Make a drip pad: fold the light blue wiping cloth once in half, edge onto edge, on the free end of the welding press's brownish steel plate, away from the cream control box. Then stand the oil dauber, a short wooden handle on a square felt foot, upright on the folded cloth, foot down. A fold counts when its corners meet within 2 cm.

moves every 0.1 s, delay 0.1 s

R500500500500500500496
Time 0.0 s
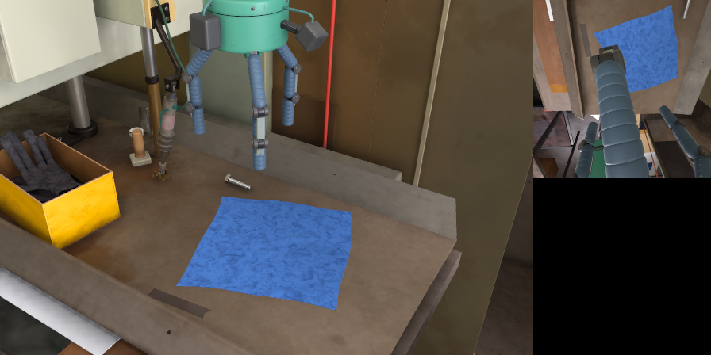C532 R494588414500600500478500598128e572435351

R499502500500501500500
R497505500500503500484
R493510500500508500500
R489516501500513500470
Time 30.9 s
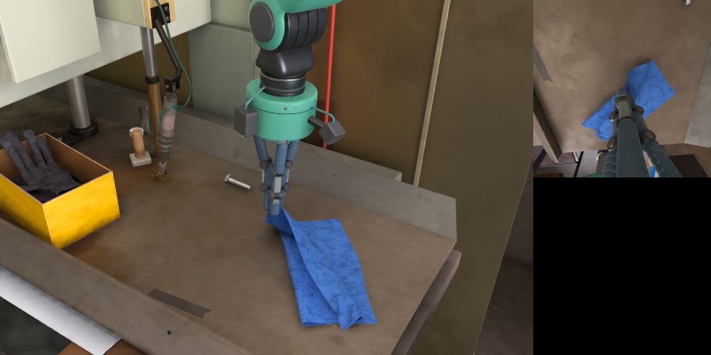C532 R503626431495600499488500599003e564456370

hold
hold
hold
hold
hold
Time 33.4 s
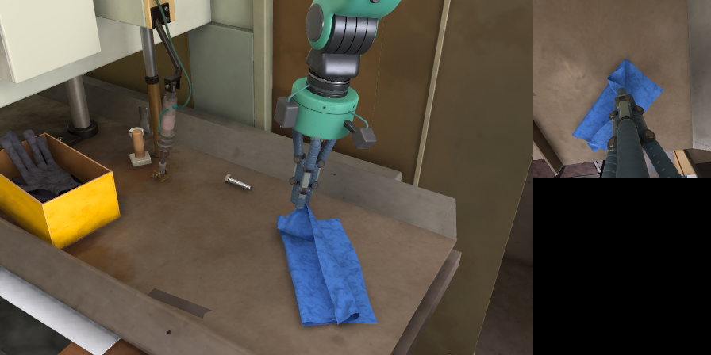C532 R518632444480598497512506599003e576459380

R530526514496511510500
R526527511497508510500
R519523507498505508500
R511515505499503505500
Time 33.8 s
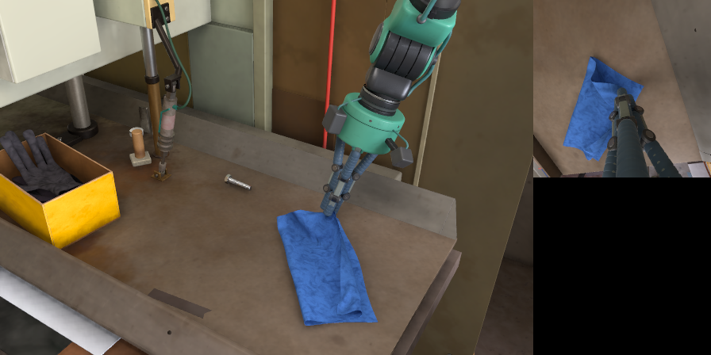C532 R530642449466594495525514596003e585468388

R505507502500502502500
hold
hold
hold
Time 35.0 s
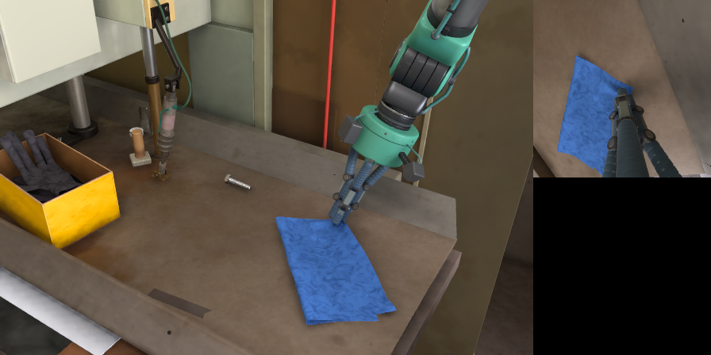C532 R532645450463593495527515595003e586470389

hold
hold
hold
hold
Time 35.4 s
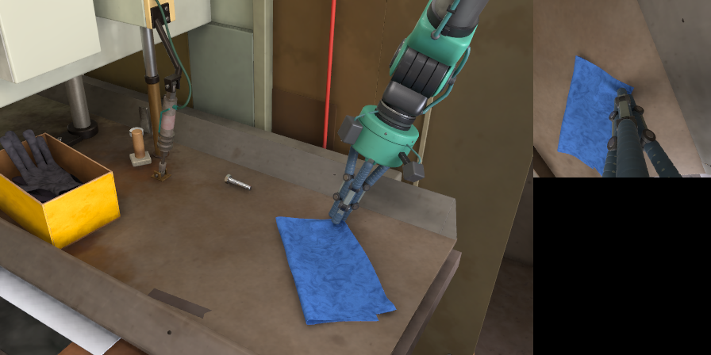C532 R532645450463593495527515595003e586470389

hold
hold
hold
hold
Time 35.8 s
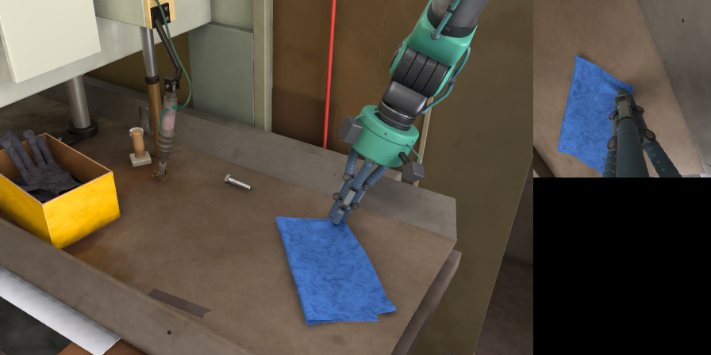C532 R532645450463593495527515595003e586470389

hold
hold
hold
hold
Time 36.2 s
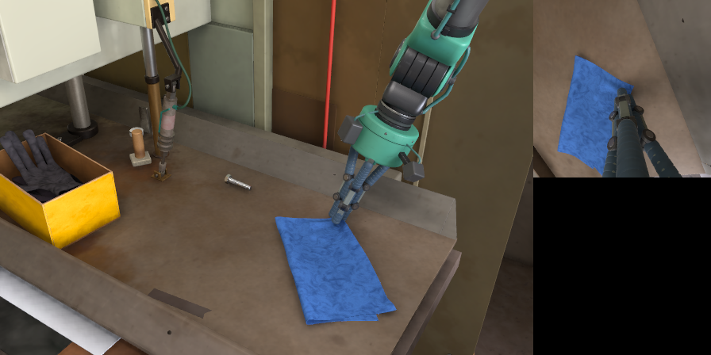C532 R532645450463593495527515595003e586470389

hold
hold
hold
hold
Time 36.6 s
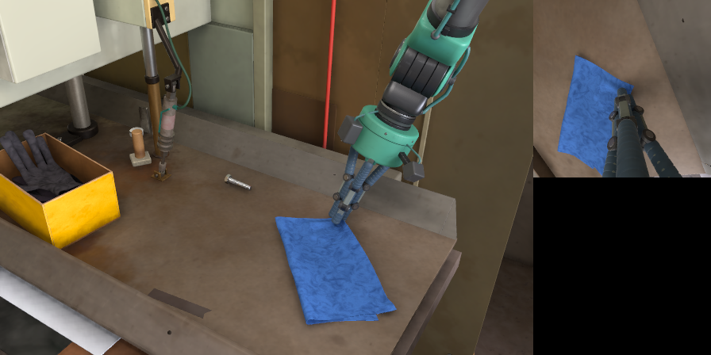C532 R532645450463593495527515595003e586470389

hold
hold
R501500500500500500521
R501498500
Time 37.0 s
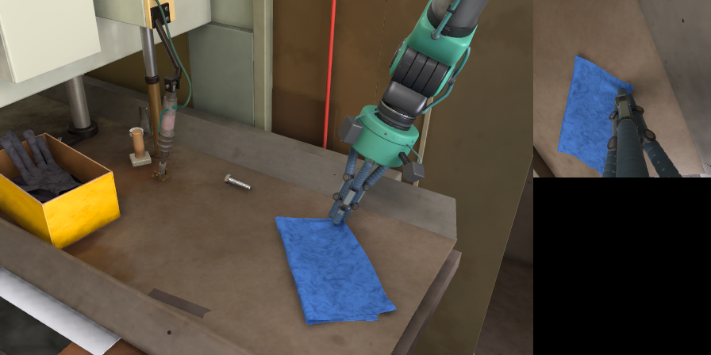C532 R532645450463593495527515595003e586470389

R500496500
hold
hold
hold
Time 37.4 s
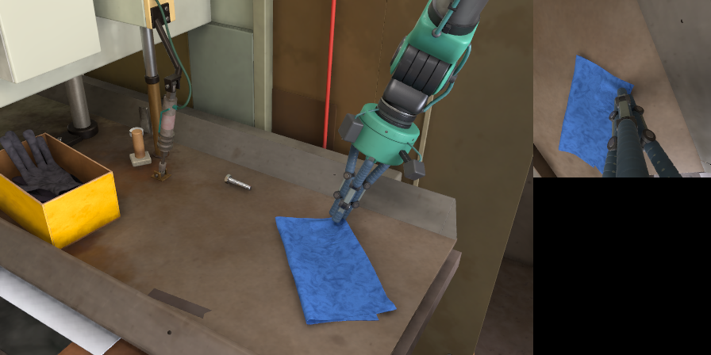C532 R532644450463593495526515595003e586469388

hold
hold
hold
hold
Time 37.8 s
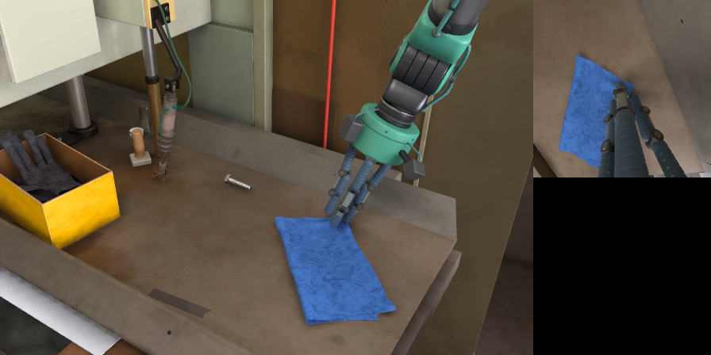C532 R532644450463593495527515595025e586469388

R502496500500498499500
R504491500501495498505
R506482501502491497500
R508477499503487496508
R510476496504484495500
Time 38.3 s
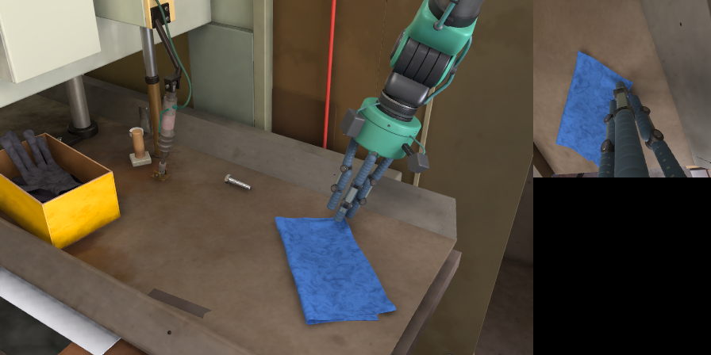C532 R534639451466594494518513598031e587464386

R511480489504482495500
R509486482504482495500
R508492474503482494500
R508498469503482494500
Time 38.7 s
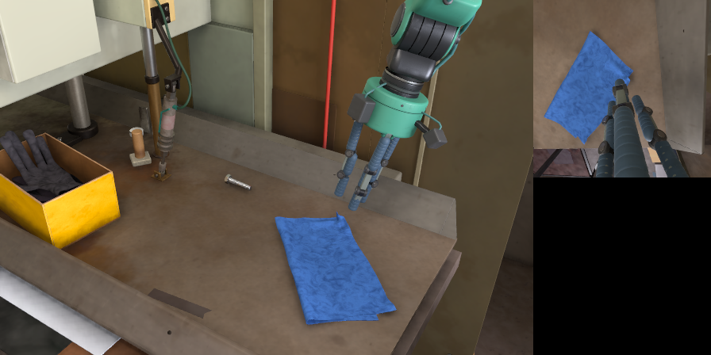C532 R537632447473596493497507600033e588459381

R508499468504482494500
R509499468504482494500
R508499467504482494500
R508500467503483494500
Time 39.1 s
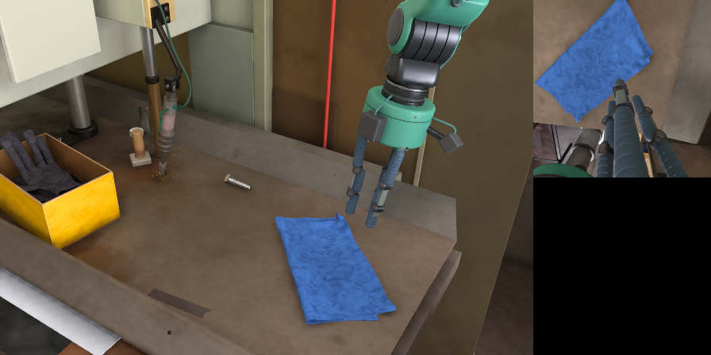C532 R541631432484598493469501595033e587454370

R508499467503483495500
R508499468503482495500
R508500469504482494500
R507503469504482494500
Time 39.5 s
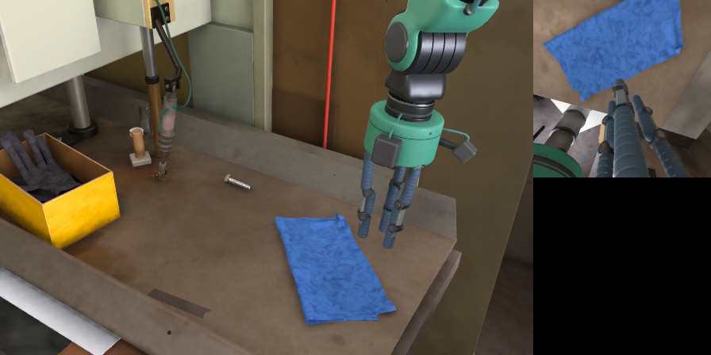C532 R545631419493600496446499584033e587450361

R507507470503484495500
R507514472502489497500
R507519473501494498500
R505518479
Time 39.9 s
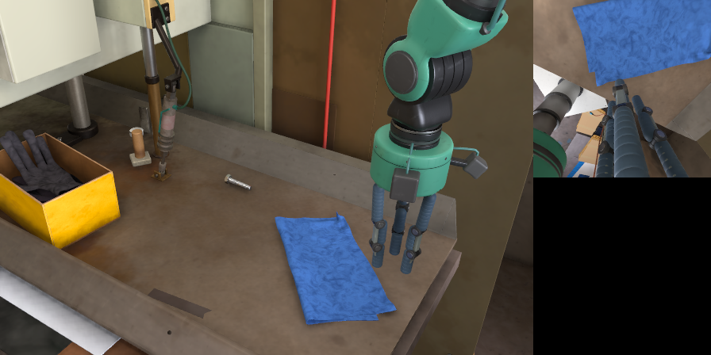C532 R548634408499600500431499573033e586450357

R503514487
R501507495
hold
hold
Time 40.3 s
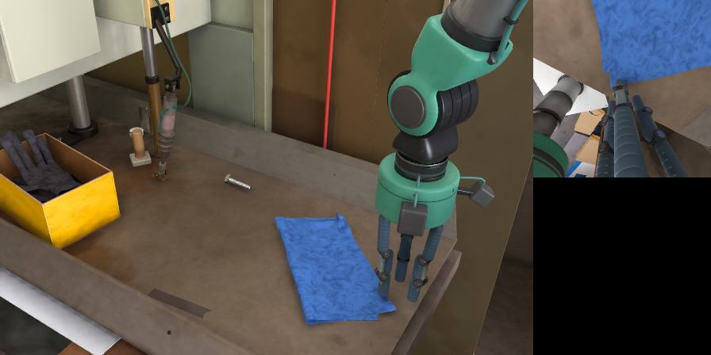C532 R549640402500600500430500571033e584452357

hold
R498505500
R497510499
R497513499
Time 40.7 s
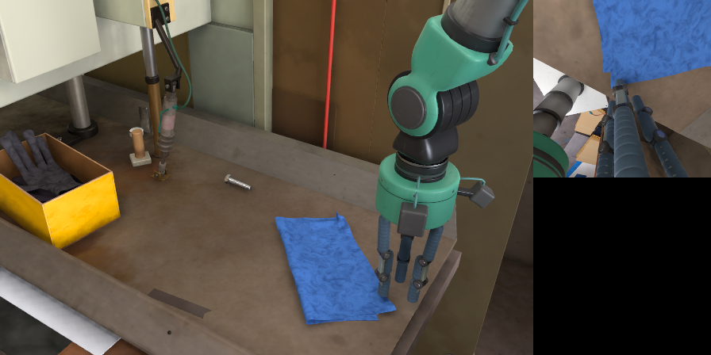C532 R549642401500600500430500571033e582453358

R498512499
R500510499
R500509500500500500484
R499505500
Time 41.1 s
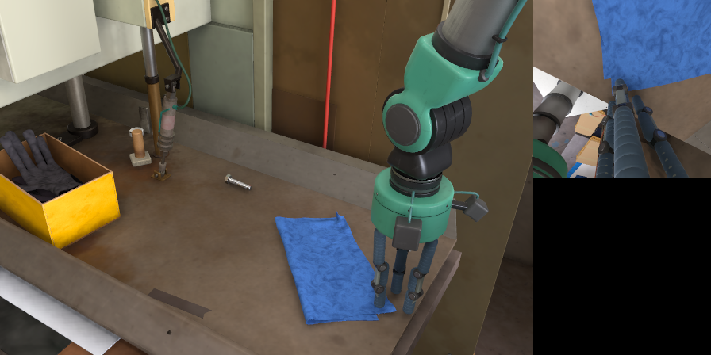C532 R548646401500600500430500571033e580455360

R498502499500500500468
R497502499
R496502499
R497500499
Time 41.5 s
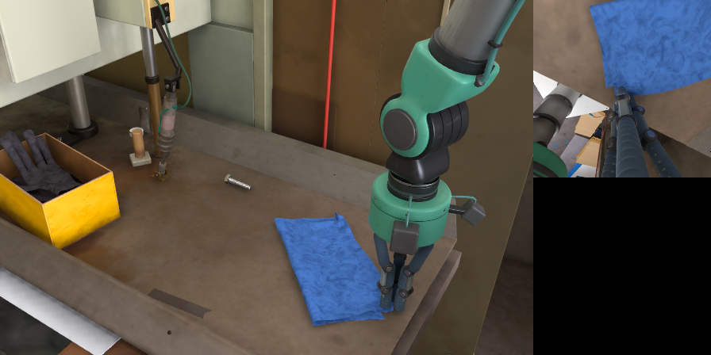C532 R547647401500600500430500571004e579456361

hold
hold
hold
hold
hold
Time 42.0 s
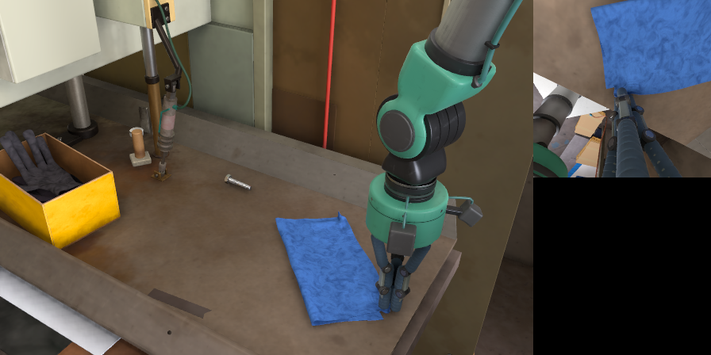C532 R546647401500600500430500571004e579456361

hold
hold
hold
hold
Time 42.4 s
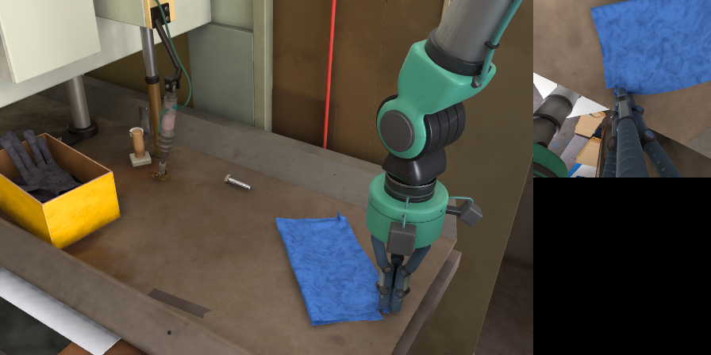C532 R547647401500600500430500571004e579456361

hold
hold
hold
hold
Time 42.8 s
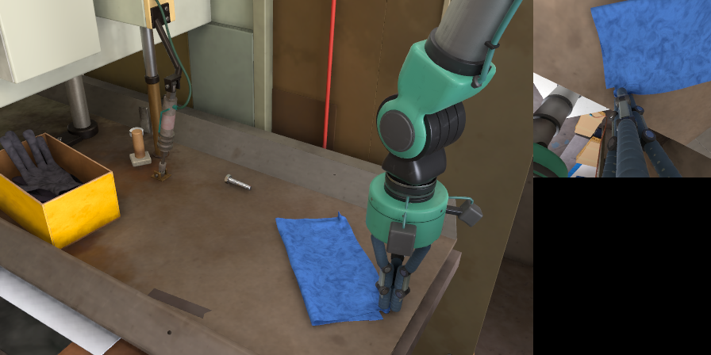C532 R546647401500600500430500571004e579456361

hold
R497496501
R494490502
R487481503
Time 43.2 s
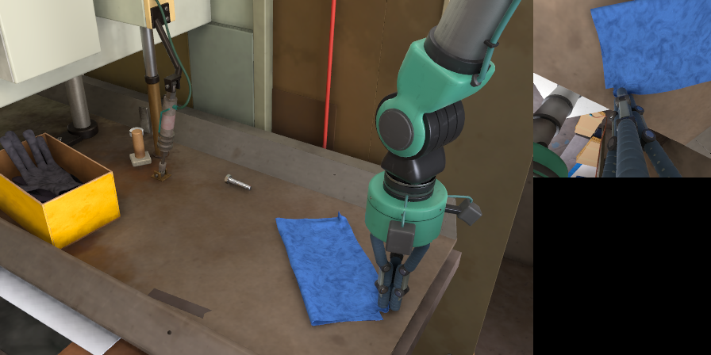C532 R546646401500600500430500571004e579456361

R481474504
R475471507
R471473509
R467476510
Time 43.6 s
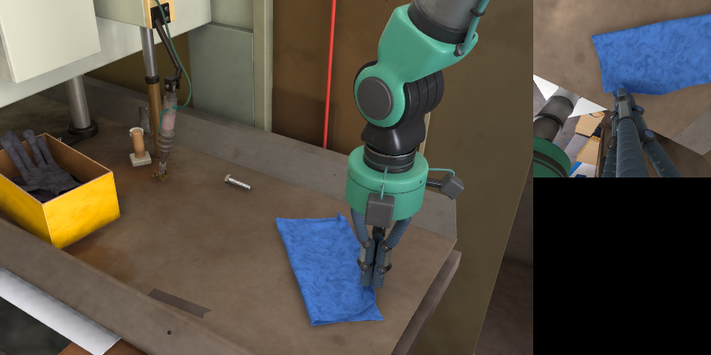C532 R536635404500600500430500571004e579451355

R466479510
R464484511
R463489513
R462495513
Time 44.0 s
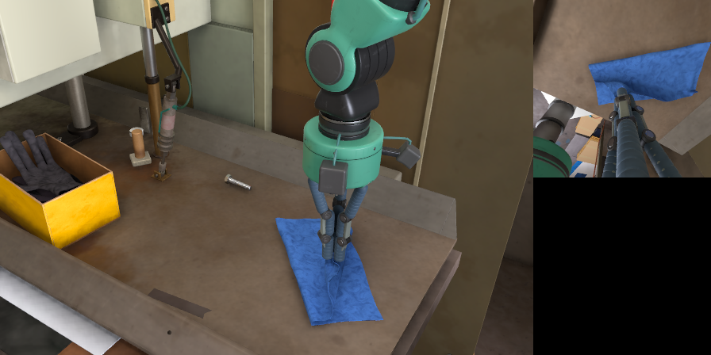C532 R523628407501600500430500571004e576450355

R465497512
R474498508
R484499505
R493499502
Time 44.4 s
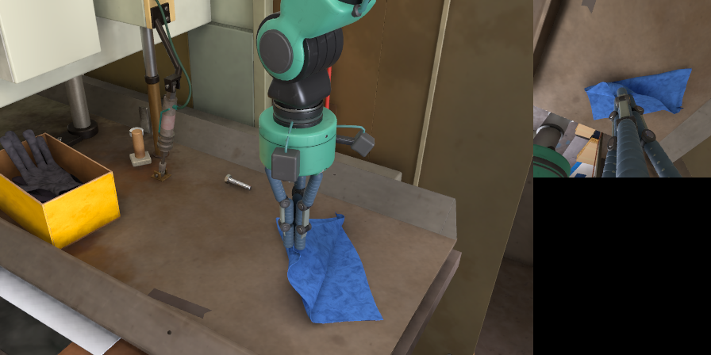C532 R510627411501600500430501571004e568453359

hold
hold
hold
hold
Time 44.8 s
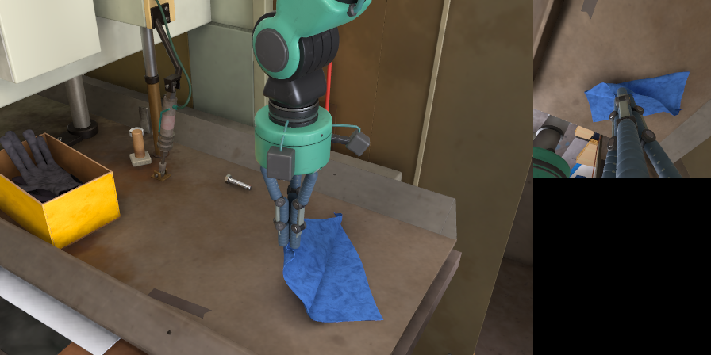C532 R509627412500600500430500571004e568453359

hold
hold
hold
hold
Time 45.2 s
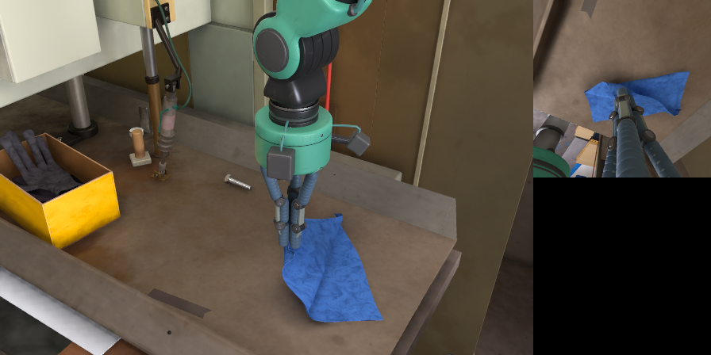C532 R509627412500600500430500571004e568453359

hold
hold
hold
hold
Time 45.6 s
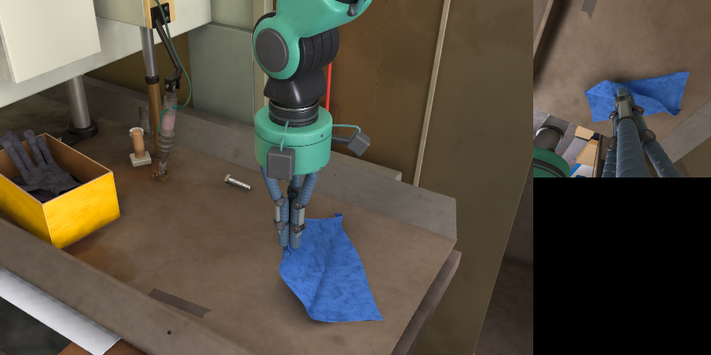C532 R509627412500600500430500571004e568453359

hold
hold
hold
R501499494
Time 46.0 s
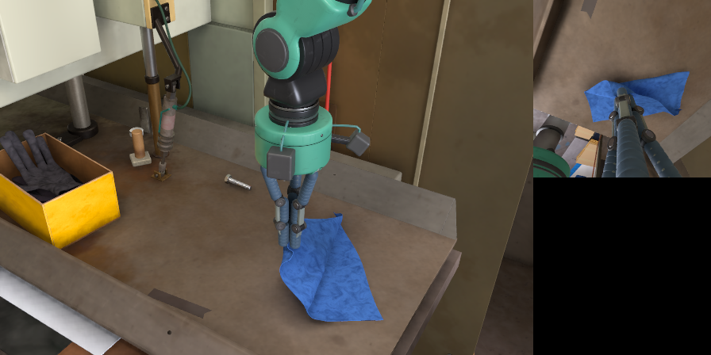C532 R509627412500600500430500571004e568453359

R504499488
R512498480
R519499475
R527503476
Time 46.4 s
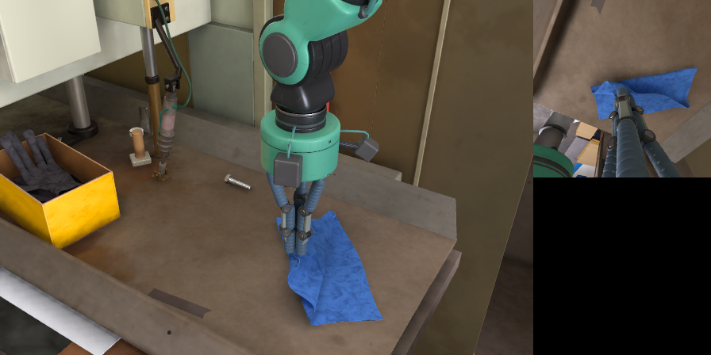C532 R513626405500600500430500571004e571450354

R532507481
R534512487
R533516489
R531521490
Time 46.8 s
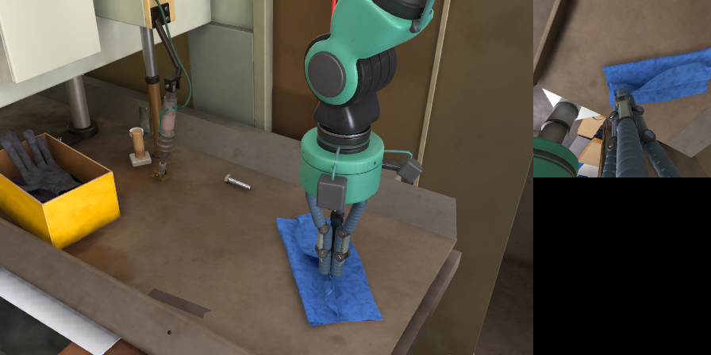C532 R525630399499600500430500571004e576449352

R529524493
R527527495
R523527498
R517522500
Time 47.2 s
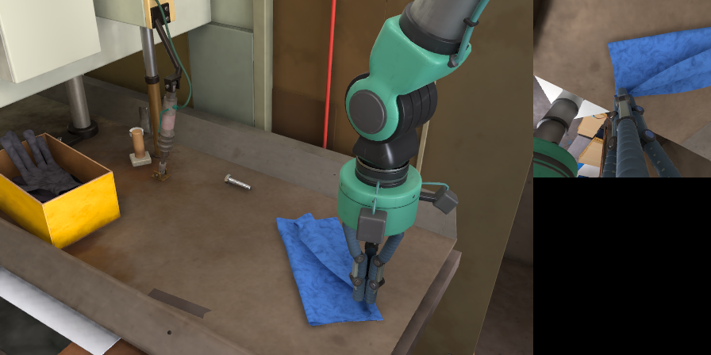C532 R538642396500600499430500571004e577453356

R511515501
R505507501
hold
hold
